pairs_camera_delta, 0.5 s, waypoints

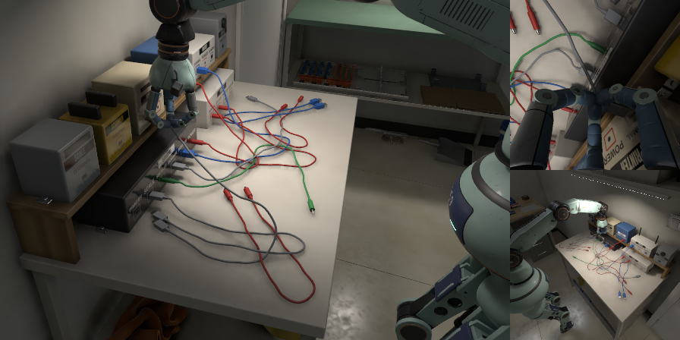R -178 -93 941, -12 87 48, -95 -24 18, 0, tips 0 -6 133, 8 5 133, -6 3 132. Base. Camera 565, 4 -84 -54

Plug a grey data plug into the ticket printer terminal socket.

position x=-5 y=-3 z=-3 rotation rx=+1.0 ry=-1.5 rz=+2.4 grip=+28 thumb thumb_x=+0 thumb_y=+23 thumb_z=-22 index index_x=-29 index_y=-17 index_z=-36 middle middle_x=+28 middle_y=-16 middle_z=-34 | base forward=+0 left=+0 turn_left=+0.0
